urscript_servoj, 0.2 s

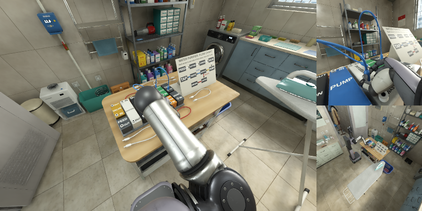R joints 108 -10 -31 107 0 70 95, 581 -284 844, 78 40 -48, 55 -80 24, 1, tips 21 29 90, 15 48 92, 6 38 53, -8 37 47. Torso joints 703. Base. Head -28 48. Camera 118 -38 1375, 59 -32 -74, -47 -88 0
servoj([1.8825, -0.1816, -0.5481, 1.8737, -0.0031, 1.2178, 1.6518])
rq_move(250)
set_thumb([0.021, 0.029, 0.090])
set_index([0.015, 0.048, 0.092])
set_middle([0.006, 0.038, 0.053])
set_ring([-0.008, 0.037, 0.047])
set_torso([0.703])
set_base([0.000, 0.000, 0.0000])
set_head([-0.4938, 0.8364])

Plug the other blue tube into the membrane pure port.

servoj([1.8699, -0.1683, -0.5223, 1.8707, 0.0215, 1.2395, 1.5968])
rq_move(255)
set_thumb([0.018, 0.052, 0.073])
set_index([0.022, 0.023, 0.072])
set_middle([0.006, 0.037, 0.054])
set_head([-0.4921, 0.8360])
